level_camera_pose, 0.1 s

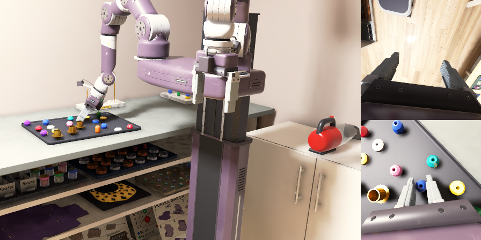R -413 509 1793, -53 85 -8, -13 1 99, 27. L 92 225 998, 0 100 0, 69 0 -73, 94. Base. Camera 534, 1 26 96, 100 -5 0
R397627698447585492487501599027 L523556499500600500569500427094 B500500500

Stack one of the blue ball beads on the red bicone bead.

R397627698447585492487501599019
